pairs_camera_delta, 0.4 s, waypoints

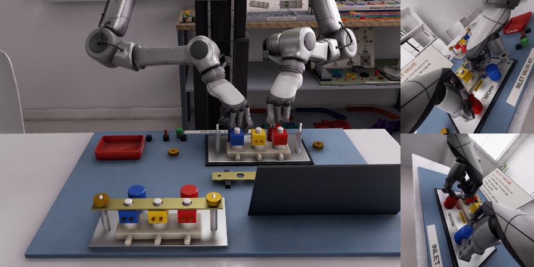R 94 -8 980, 2 88 48, 65 36 -67, 14, tips 16 30 122, 19 73 124, 7 47 75, -11 44 66. L 206 -21 969, 2 88 48, 44 -44 78, 0, tips 18 -40 120, 20 -59 121, 7 -48 68, -11 -46 61. Base. Camera 518, -2 -88 -48

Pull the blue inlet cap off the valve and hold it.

R: position x=+0 y=-12 z=-6 rotation rx=-0.1 ry=-0.1 rz=-0.1 grip=-14 thumb thumb_x=+3 thumb_y=+27 thumb_z=-10 index index_x=+4 index_y=-28 index_z=-15 middle middle_x=+0 middle_y=+0 middle_z=-5 ring ring_x=+0 ring_y=+1 ring_z=-4 | L: position x=+0 y=+4 z=+4 rotation rx=+0.2 ry=+0.1 rz=-0.2 thumb thumb_x=-1 thumb_y=-1 thumb_z=+0 index index_x=-1 index_y=+0 index_z=+1 middle middle_x=+0 middle_y=-1 middle_z=+0 ring ring_x=+0 ring_y=-1 ring_z=-1 | base forward=+0 left=+0 turn_left=+0.0
